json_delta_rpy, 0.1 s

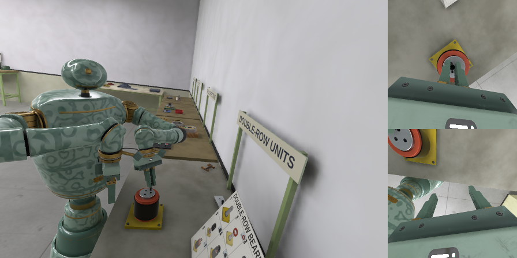R 423 -143 241, 0 0 -100, 84 -54 0, 75. L 421 58 174, 34 -7 -94, -21 -98 0, 12. Base. Camera 912 -508 667, -47 83 -29, 84 52 13

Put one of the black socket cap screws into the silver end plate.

{"left": {"position": {"x": -0.3, "y": 0.1, "z": -2.7}, "grip": 0.00}}
